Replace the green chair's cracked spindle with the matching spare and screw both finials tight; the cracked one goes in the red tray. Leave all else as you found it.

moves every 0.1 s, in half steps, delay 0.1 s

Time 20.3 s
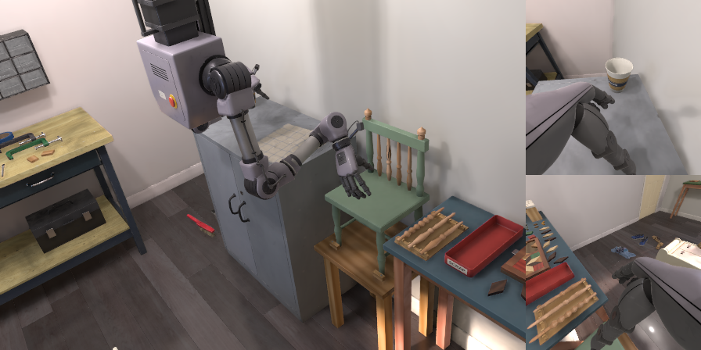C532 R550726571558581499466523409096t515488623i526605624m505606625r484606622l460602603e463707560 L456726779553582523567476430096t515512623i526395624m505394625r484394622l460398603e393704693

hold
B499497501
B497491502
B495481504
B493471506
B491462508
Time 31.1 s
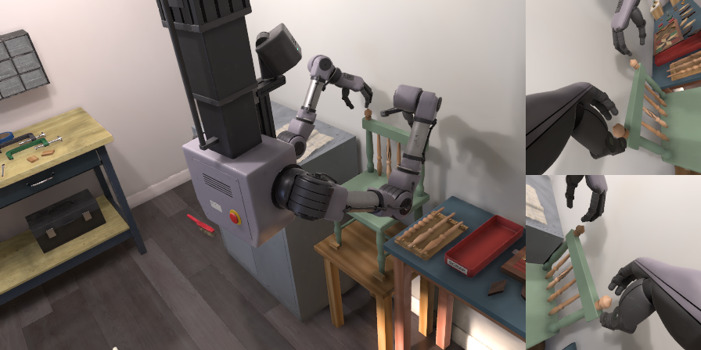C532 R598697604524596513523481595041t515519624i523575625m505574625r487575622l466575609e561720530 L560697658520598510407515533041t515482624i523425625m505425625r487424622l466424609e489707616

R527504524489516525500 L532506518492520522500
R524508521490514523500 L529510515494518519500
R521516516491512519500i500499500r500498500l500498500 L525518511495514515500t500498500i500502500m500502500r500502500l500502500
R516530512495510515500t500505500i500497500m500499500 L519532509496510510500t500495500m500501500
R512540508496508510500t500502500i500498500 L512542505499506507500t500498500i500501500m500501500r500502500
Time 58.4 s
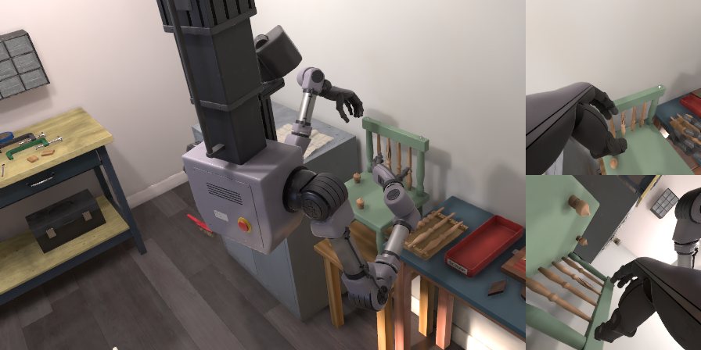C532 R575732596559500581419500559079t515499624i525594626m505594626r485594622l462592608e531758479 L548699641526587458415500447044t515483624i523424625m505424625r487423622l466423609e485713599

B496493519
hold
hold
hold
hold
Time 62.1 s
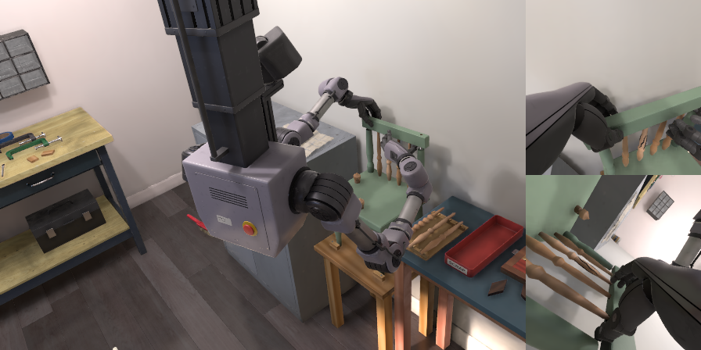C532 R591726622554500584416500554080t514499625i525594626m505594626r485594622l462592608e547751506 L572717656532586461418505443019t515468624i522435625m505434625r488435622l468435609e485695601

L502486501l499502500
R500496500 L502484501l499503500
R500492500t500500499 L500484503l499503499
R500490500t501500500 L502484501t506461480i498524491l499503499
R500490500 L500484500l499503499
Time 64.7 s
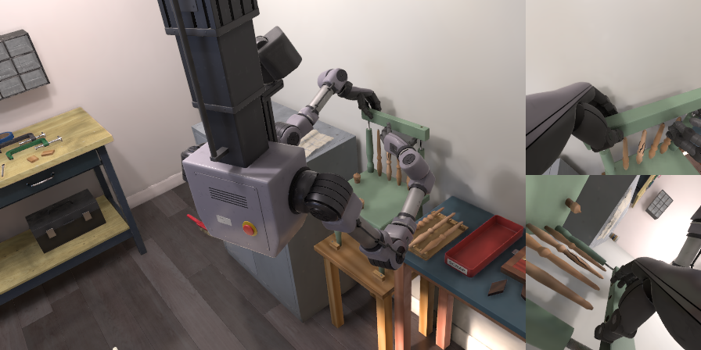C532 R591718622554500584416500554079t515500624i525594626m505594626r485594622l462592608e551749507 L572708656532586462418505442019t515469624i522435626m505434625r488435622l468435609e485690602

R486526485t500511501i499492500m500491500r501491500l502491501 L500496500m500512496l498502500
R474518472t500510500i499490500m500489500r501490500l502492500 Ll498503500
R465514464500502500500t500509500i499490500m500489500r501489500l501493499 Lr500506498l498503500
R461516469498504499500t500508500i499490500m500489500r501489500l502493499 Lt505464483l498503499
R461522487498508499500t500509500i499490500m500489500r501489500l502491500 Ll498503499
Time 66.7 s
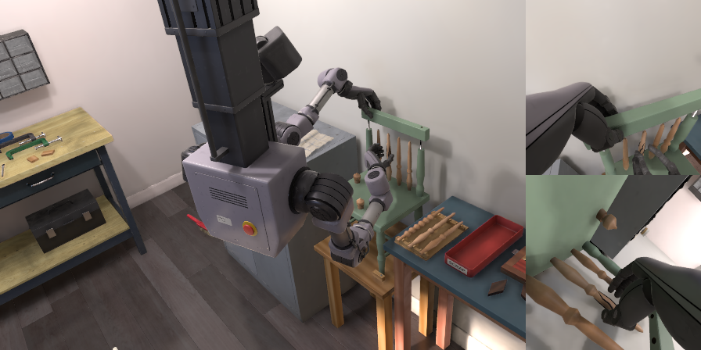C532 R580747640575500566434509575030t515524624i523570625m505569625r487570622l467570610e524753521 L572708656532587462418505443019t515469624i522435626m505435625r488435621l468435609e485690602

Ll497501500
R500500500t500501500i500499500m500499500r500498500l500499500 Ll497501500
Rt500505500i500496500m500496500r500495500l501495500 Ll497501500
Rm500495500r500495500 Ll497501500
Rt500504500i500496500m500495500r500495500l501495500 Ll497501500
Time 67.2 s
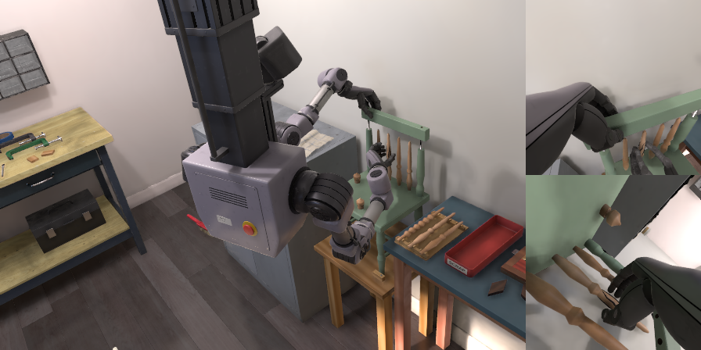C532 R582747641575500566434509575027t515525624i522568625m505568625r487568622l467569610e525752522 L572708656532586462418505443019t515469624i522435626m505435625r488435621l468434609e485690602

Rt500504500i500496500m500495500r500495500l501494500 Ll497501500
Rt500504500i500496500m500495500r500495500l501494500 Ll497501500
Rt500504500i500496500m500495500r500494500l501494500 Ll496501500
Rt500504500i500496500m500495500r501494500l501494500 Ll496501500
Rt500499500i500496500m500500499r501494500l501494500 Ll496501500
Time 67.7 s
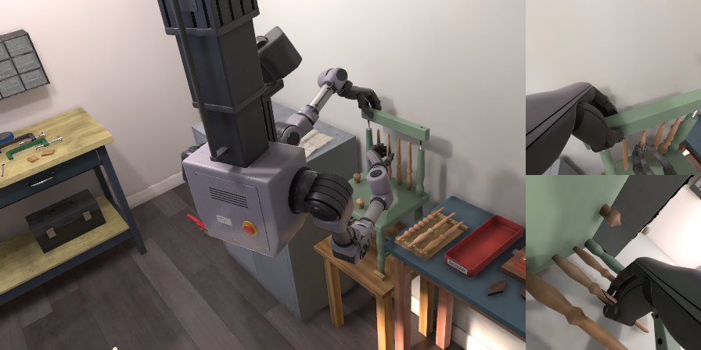C532 R582747641575500566434509575014t515532624i522562625m505560625r488559622l469560610e525752522 L572708656532586462418505442019t515469624i522435626m505435625r488435621l468434609e485690602

Ri500495500m500501500r501494500l501494500 Li498522491l496501500
Rt501508498i500498499m500497499r500498499l500499500 Ll496501500
Rt502526491i499491496m500492498r500498499 Ll496501500
Rt505540481i499484492m500488495
Rt506542477i498480491m500488494r501493497
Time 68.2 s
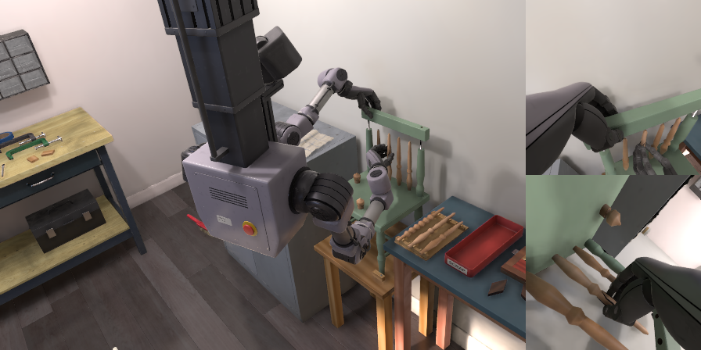C532 R582747641575500566434509575011t515532624i522559625m505558625r489555622l470554610e525752522 L572708656532586462418505442019t515469624i522435626m505435625r488435621l468434609e485690602

Rt506541478m500487494
Ri498479491r501492496l500499500
hold
hold
R500490500
R502482501
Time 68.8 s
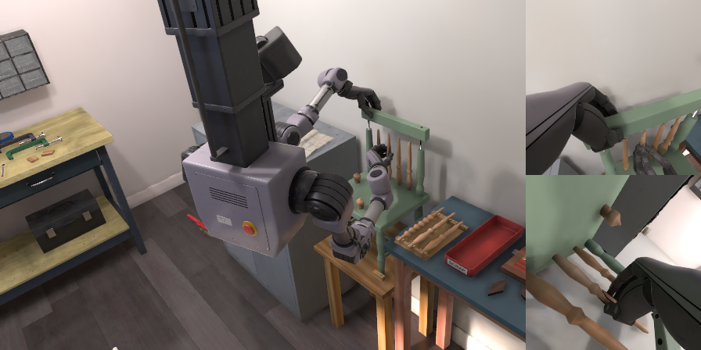C532 R582747641575500566434509575009t515534624i521559625m505558625r488556622l470554610e525752522 L572708656532586462418505442019t515469624i522435626m505435625r488435621l468434609e485690602

R503472503
R502468504
R500470503
R502472501
R502480501
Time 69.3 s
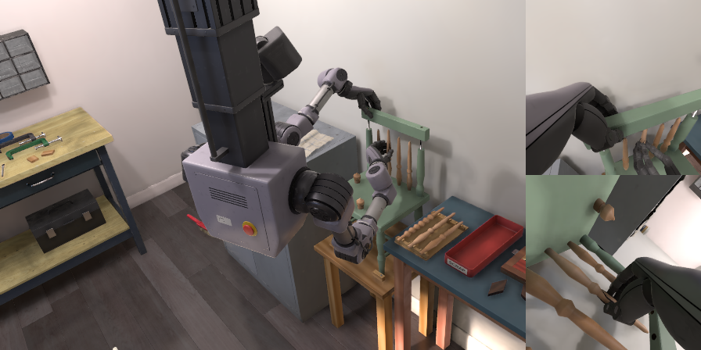C532 R582742641575500566434509575009t516534624i521559625m505558625r488556622l470554610e527752522 L572708656532586462418505442019t515469624i522435626m505435625r488435621l468434609e485690602

hold
Rt505539479m500487493r500494497 L499500502
hold
hold
R500498500
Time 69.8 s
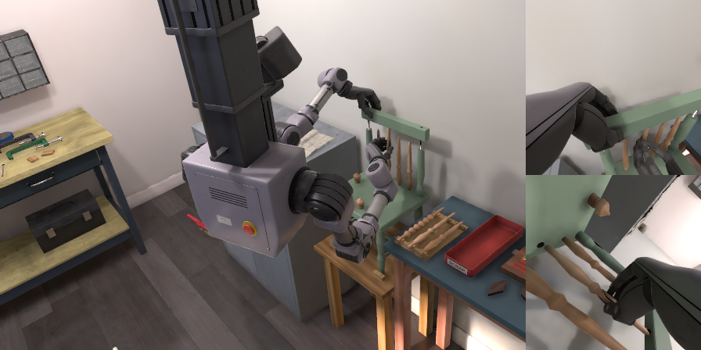C532 R582740641575500566434509575009t516534624i522559625m505558625r489555621l470554610e527752522 L572708656532586462418505442019t515469624i522435626m505435625r488435621l468434609e485690602

hold
R502498501
hold
hold
hold
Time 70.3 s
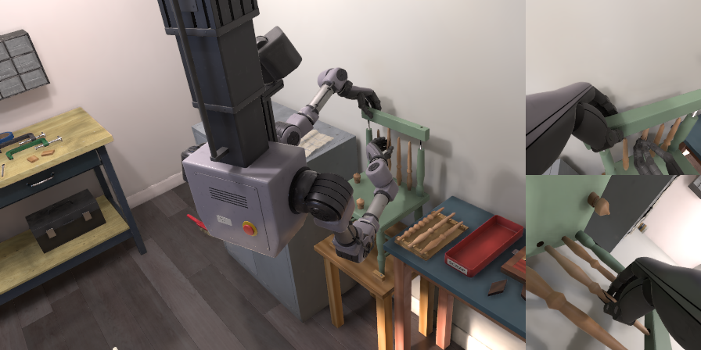C532 R582739641575500566434509575009t516534624i522559625m505558625r489555621l470554610e528752522 L572708656532586462418505442019t515469624i522435626m505435625r488435621l468434609e485690602

R482500484
R464498466
R457498449499500502500
R469496438498500506500t504539479i498478490m500486493r500495498
R507488422495500512500
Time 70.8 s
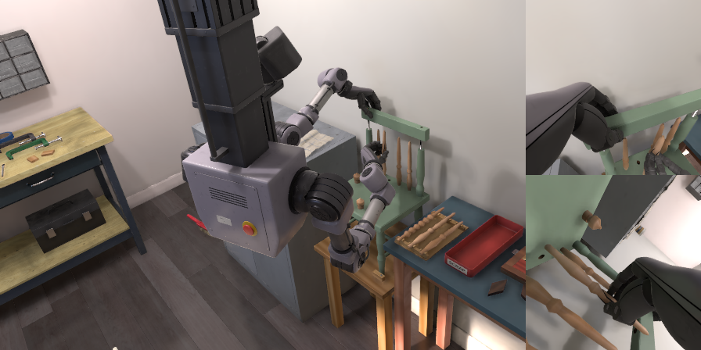C532 R575739632575501566434509575009t516534624i522559625m505558625r489555621l470554610e523755516 L572708656532586462418505443019t515469624i522435626m505435625r488435621l468434609e485689602

R544478403491500519500
R565472395489500522500
R569470393490502523500
R568474394489502525500
R566480393484504528500
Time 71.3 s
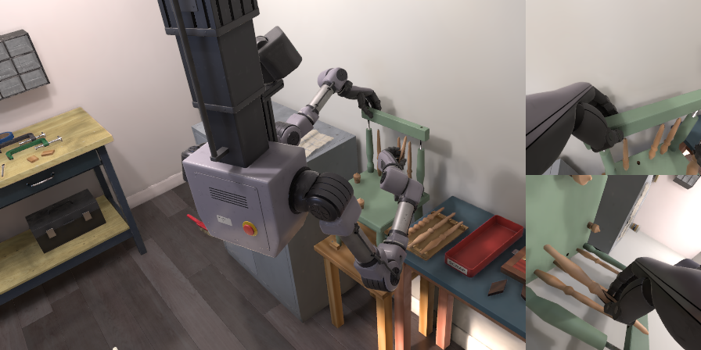C532 R588734606573520565434502575009t515534624i522559625m505558625r489555621l470554610e543755492 L572708656532586462418505442019t515469624i522435626m505435625r488435621l468434609e485690602

R563488396477506536500
R560498401472508542500
R554506410469510542500
R552512415468512543500
R552518418466510545500
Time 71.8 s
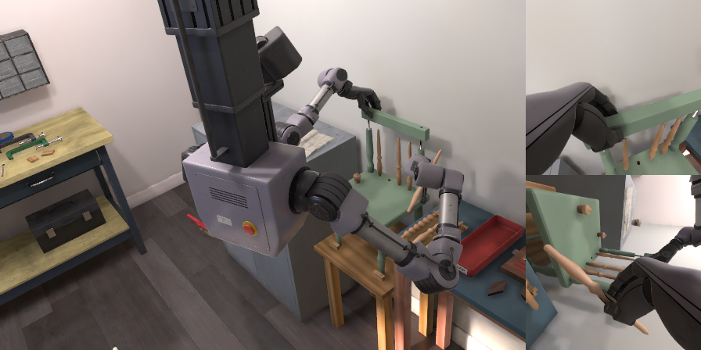C532 R603735578563560550438499579009t515534624i522559625m505558625r489555621l470554610e572733465 L572708656532586462418505442019t515469624i522435626m505435625r488435621l468434609e485690602

R556524417466510545500
R565532416469508545500
R572540417473506543500
R580550416476504543500
R582554420477504541500
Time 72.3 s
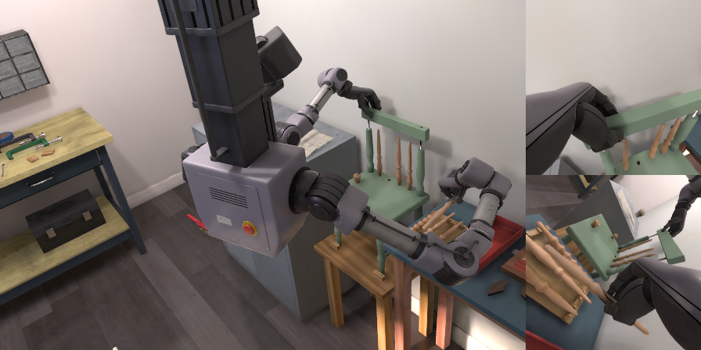C532 R620745554532591524445498583009t515534624i522559625m505558625r489555621l470554610e581718458 L572708656532586462418505442019t515469624i522435626m505435625r488435621l468434609e485690602

R581556425477502539500
R576554428479502537500
R560542443482502530500
R540530463489500519500
R519518482492500509500
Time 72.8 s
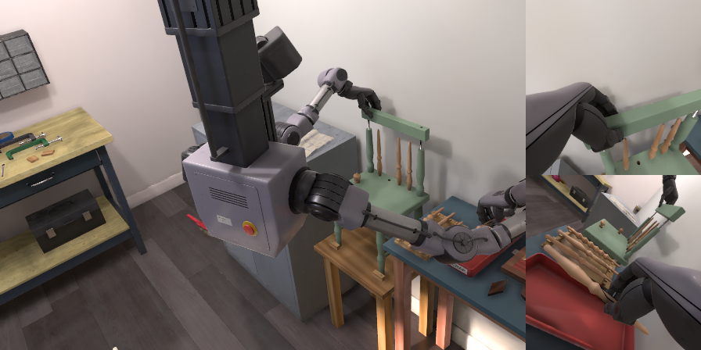C532 R638758534500600507448494585009t515534624i522559625m505558625r489555621l470554610e586717473 L572708656532586462418505442019t515469624i522435626m505435625r488435621l468434609e485690602

hold
R502502501
Lt505463483i498523491m500512496l500501500
hold
R499502502
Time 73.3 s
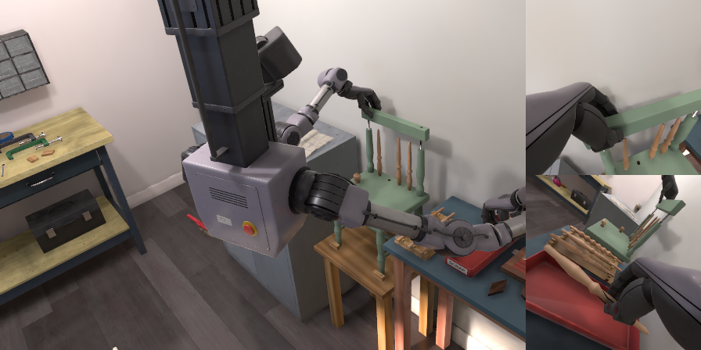C532 R640759533498600505448495585009t515534624i522559625m505558625r489555621l470554610e587715478 L572708656532586462418505442019t515469624i522435626m505435625r488435621l468434609e485689602

R500516503500496500500t504539480m500485492r500496499
R503532503499492502500
R500538503499492502500 Lt505464484i498522492r500504499l500501500
R500536503r500494498
R500534500500498500500
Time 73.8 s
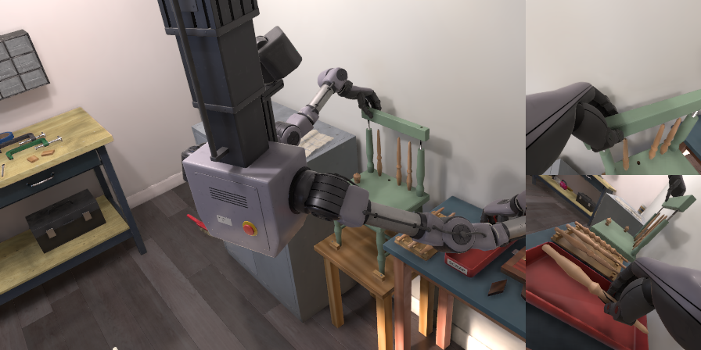C532 R640766533497600504444495583009t515534624i522559625m505558625r488556622l470554610e587716482 L572708656532586462418505442019t515469624i522435626m505435626r488435621l468434609e485690602

R502532501 Lt505465485m500511496
R500530503
R500526500
R498514499 Lt504466485i498521492m500510496
R500504500
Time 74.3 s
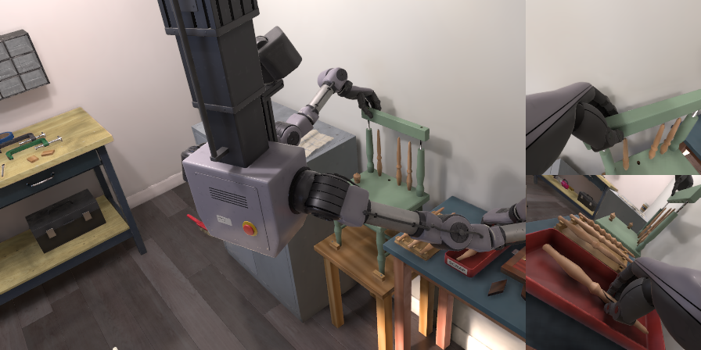C532 R640774533496600504444495582009t515534624i522559625m505558625r488556622l470554610e587716485 L572708656532586462418505442019t515469624i522435626m505435626r488435621l468434609e485689602

hold
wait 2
R500504500
R502510501
R502512501
R500510503
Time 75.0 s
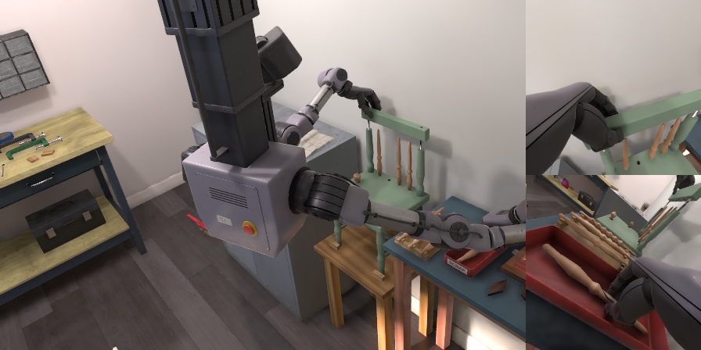C532 R640776533497600504444495582009t515534624i522559625m505558625r488556622l470554610e587716486 L572708656532586462418505442019t515469624i522435626m505435626r488435621l468434609e485689602

R497500500 L500500500
hold
hold
R502500501
hold
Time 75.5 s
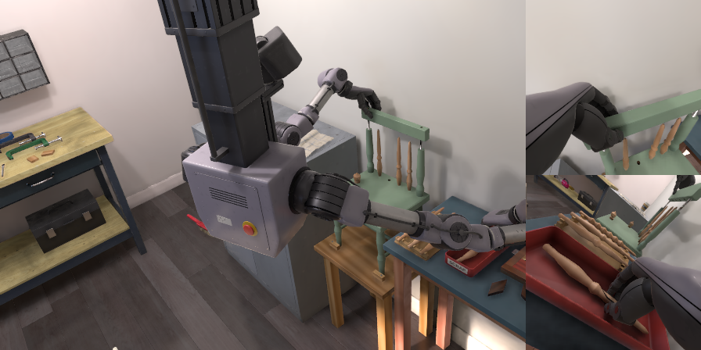C532 R640776533497600504444495582009t515534624i522559625m505558625r488556622l470554610e587716486 L572708656532586462418505442019t515469624i522435626m505435626r488435621l468434609e485690602

hold
R500500500
Rt502521493i499489496m500492496r500497499
Rt500501500i500499500m500499500r500499500
Rt500499500i500501500m500501500r500501500l500501500
Rr500501500
Rt500500499i500501499m500501499r500502500l500502500
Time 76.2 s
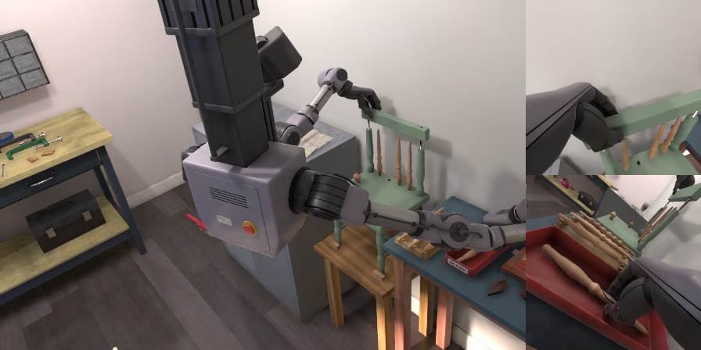C532 R640775534497600504444495582012t515532625i522560626m505559626r488556622l470554610e587716486 L572708656532586462418505442019t515469624i522435626m505435626r488435621l468434609e485690602

Ri500501500l500502500
Rt500496500i500505500m500505500r499505500l499505500
Rt500494500i501506500m500507500r499510499l498508500
Rt500494500i500504500m500505500r499508499l499506500
Rt500495501i500501500m500502500r500504500l499506500 Lt506466485m500511496r500504499l499501500
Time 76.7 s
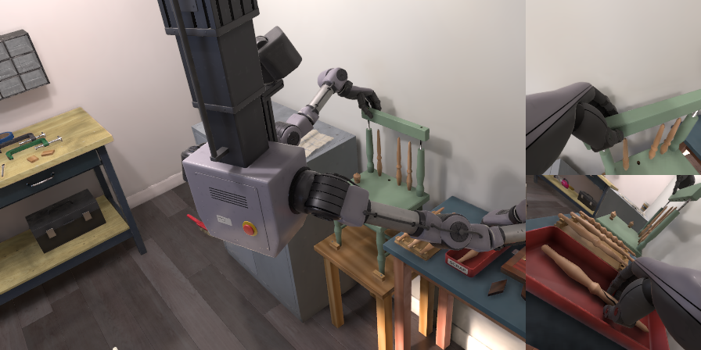C532 R640775533497600504444495582020t515530624i522565625m505564625r488562622l469560610e587716486 L572708656532586462418505442019t515469624i522435626m505435626r488435621l468434609e485690602

R500490500i500499500l499504500
R500470500
R500446500t500498500i500503500m500503500r500503500l499505500
R499428502t500499500 Lt505466485l499501500
R480430517502498501500 Ll499501500
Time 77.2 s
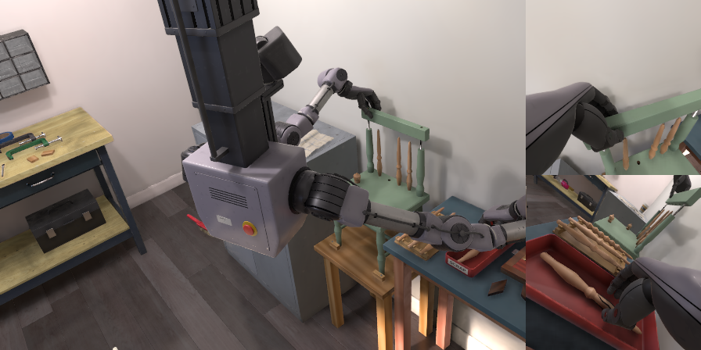C532 R640769533497600504444495582027t515525625i522566625m505567625r487567622l468567610e587716483 L572708656532586462418505442019t515469624i522435626m505435626r488435621l468434609e485690602

R448446539504496501500 Ll499501500
R419472557504494501500 Ll499502500
R408492566504492501500 Ll499502500
R407502570506492502500 Ll499502500
R410504567506492502500 Ll499502500
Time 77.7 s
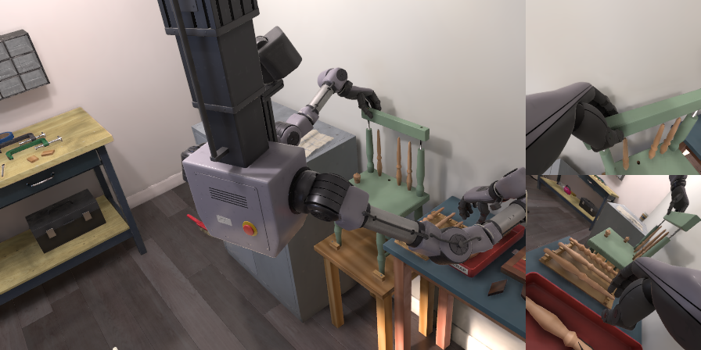C532 R624757545497600506440493580030t515524625i522569625m505569625r487569622l467570610e583722477 L572708656532587462418505443019t515469624i522435626m505435626r488435621l468435609e485689602

R425502556506494502500 Lr500504499l499502500
R445502542504496501500 Lr500504499l499502500
R468502525 Ll499502500
Ll499502500
R499500502502500501500 Ll499502499
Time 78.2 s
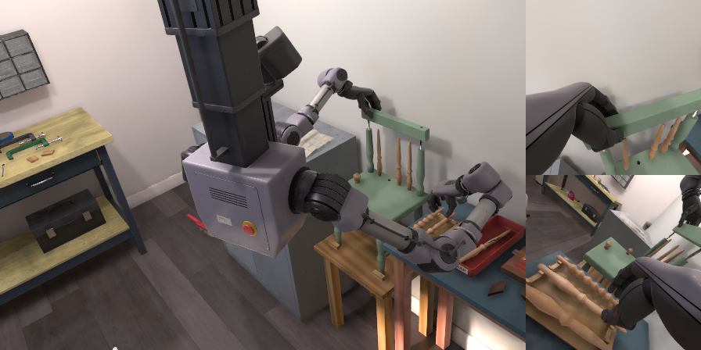C532 R606758558496599509436490577030t515524625i522569625m505569625r487569622l467570610e578730479 L572708656532587462418505443019t515469624i522435626m505435626r488435621l468435609e485689602

Ll499503499
Ll499502500
R500510500 Ll499501500
R498530499500498500500 Ll499501500
R497542500t500501500 Lm500510496l499502500
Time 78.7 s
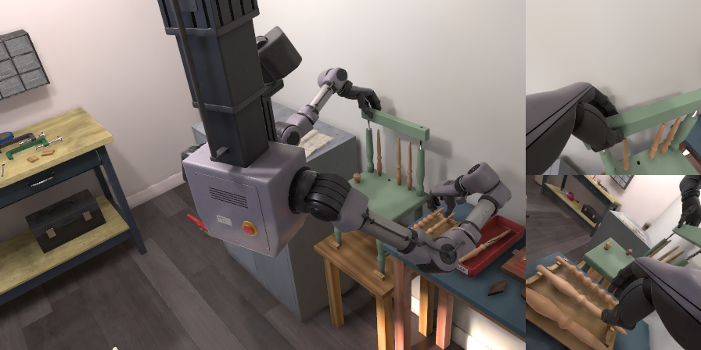C532 R606758558496599510436489576030t515524625i522569625m505569625r487569622l467570610e577730479 L572708656532586462418505443019t515469624i522435626m505435626r488435621l468435609e485690602

R499542502500498500500 Ll499502500
R500536503 Ll499502500
R499532502 Ll499502500
R499528502 Ll499502500
R499526502 Ll499502499
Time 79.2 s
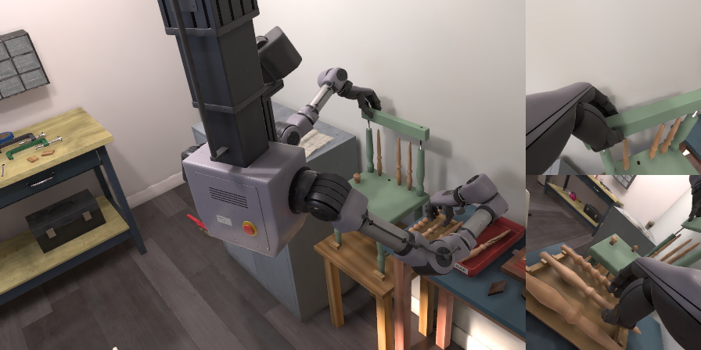C532 R605769558495599510435489575029t515525625i522569625m505569625r487569622l467570610e575733480 L572708656532587462418505443019t515469624i522435626m505435626r488435621l468435609e485690602

R500518503 Ll499503499
Ll498502500
Ll498501500
Rt500503500i500498500m500498500r500498500l500498500 Ll498501500
Rt500506500i500495500m500495500r501494500l501495500 Lr500504499l498502500
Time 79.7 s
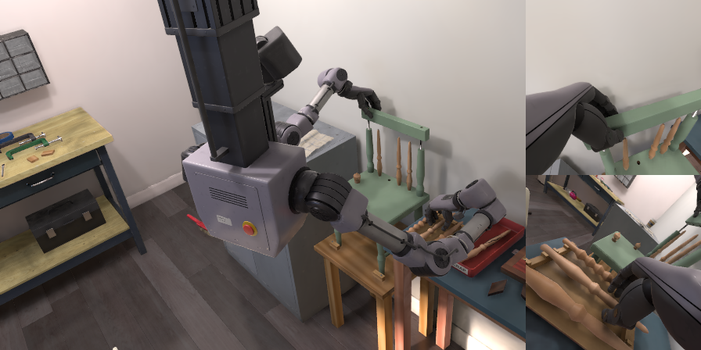C532 R605773559495599510435489575029t515525625i522569625m505569625r487569622l467570610e574735481 L572708656532587462418505443019t515469624i522435626m505435626r488435621l468435609e485690602

Rm500495500l501495500 Lr500504499l498502500
Rt500505500i500495500m500495500r501494500l501494500 Ll498502500
Rt500505500i500495500m500495500r501494500l501494500 Ll498502500
Rt500505500i500495500m500495500r501494500l501494500 Ll498502500
Rt500505500i500495500m500495500r501494500l501493500 Ll498502500
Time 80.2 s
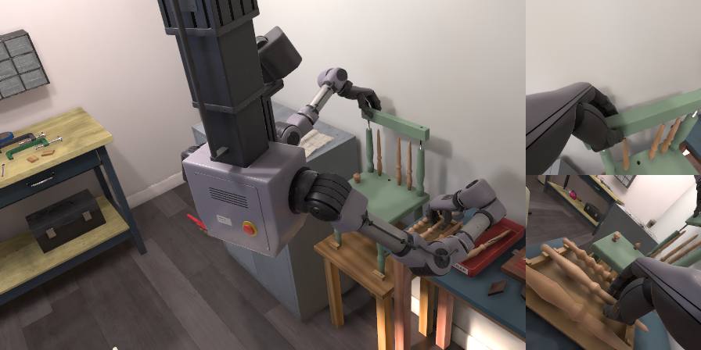C532 R605773559495599510435489575015t515532625i522563625m505562625r488561622l469562610e574735481 L572708656532587462418505443019t515469624i522435626m505435626r488435622l468435609e485690602

Rt500502499i500499499m500499499 Ll498502499
R500500500t501512496i500495498m500498498r500498499 Ll498502499
Rt502522492i499491497m500496498r500496498 Ll498502500
Rt503527489i499487496m500494498 Ll498501500
Ri499487495 Ll498501500
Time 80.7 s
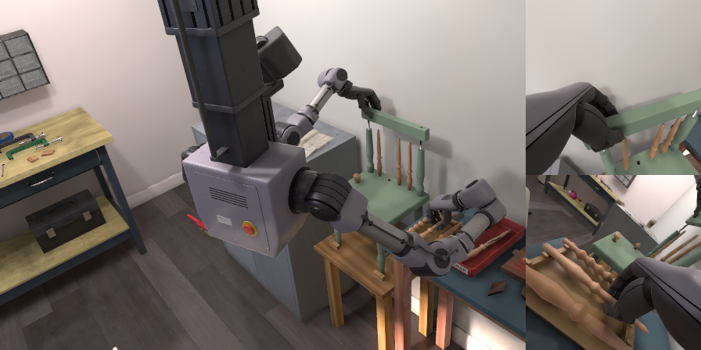C532 R605773559495599510435489575011t515534624i522561625m505560625r488557622l470556610e574735481 L572708656532587462418505443019t515469624i522435626m505435626r488435622l468435609e485690602

Ri499486495m500493497 Ll498502500
Ll498501500
Ll498502500
R500498500t503529487i499484493m500492496r500495498 Ll498502500
R500484500t505535482i498480491m500490495r500494497 Ll498502500
R500464500t505536481m500489495 Ll498502500
R500438506501500496500t505536481i498479491 Ll498502500
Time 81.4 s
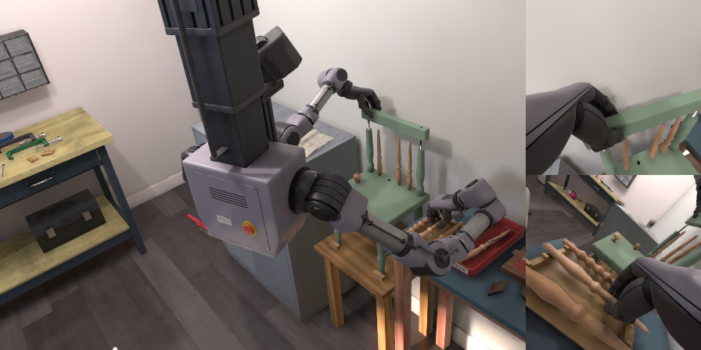C532 R605772558495599510435489575009t515535624i522560625m505560625r488557622l470556610e574734481 L572708656532587462418505443019t515469624i522435626m505435626r488435622l468435609e485690602

R498422511505502491500r500495498 Ll498502500
R492418528512504476500 Ll498502499
R486426544521504463500 Ll498502499
R482432551525506456500 Ll498502500
R482440551527506457500 Ll497501500
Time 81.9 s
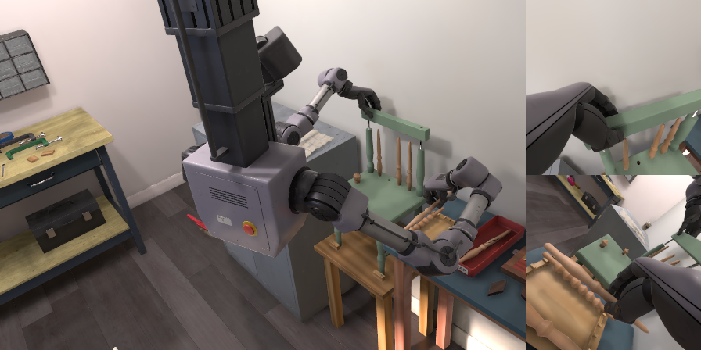C532 R604752565513597519435494576009t515536624i522561625m505560625r488557621l470556610e577731477 L572708656532586462418505443019t515469624i522435626m505435626r488435622l468435609e485689602

R484448549528504458500 Ll497501500
R482458548528502458500 Ll498502500
R481466547531500458500 Ll498501500
R480474544533498459500 Ll498501500
R480480544533496459500 Ll498502500
